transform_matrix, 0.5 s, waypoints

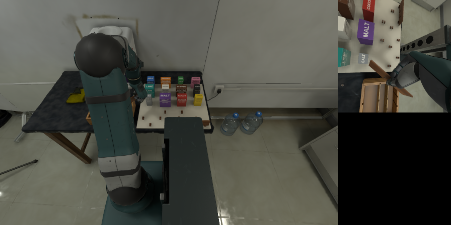R 124 -480 930, 46 -29 -84, -63 55 -54, 0, tips 14 29 126, 19 42 115, 5 43 114. Base. Head -90 52. Camera -60 98 1533, 0 -61 -79, -100 0 0
matrix: -0.619 -0.634 0.464 0.124 -0.782 0.554 -0.286 -0.480 -0.076 -0.540 -0.838 0.930; gripper: 0.000; thumb: 0.014 0.029 0.126; index: 0.019 0.042 0.115; middle: 0.005 0.043 0.114
base: 0.000 0.000 0.000
head: -1.570 0.909

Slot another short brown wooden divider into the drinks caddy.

matrix: -0.075 -0.778 0.623 0.252 -0.994 0.011 -0.105 -0.485 0.075 -0.628 -0.775 0.921; thumb: 0.015 0.035 0.125; index: 0.019 0.042 0.114; middle: 0.005 0.041 0.113
head: -1.567 0.909
